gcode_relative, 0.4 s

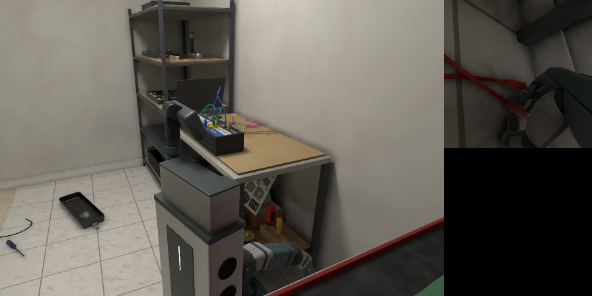R 701 17 -1, 10 -28 -95, 91 41 -3, 13, tips 17 27 106, 17 67 108, 6 43 74. Base. Camera -482 -572 1339, 60 72 -35, 77 -64 0

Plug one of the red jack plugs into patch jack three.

G91 G1 X0.4 Y-0.2 Z-3.2 A0.0 B0.0 C0.0 S13.5
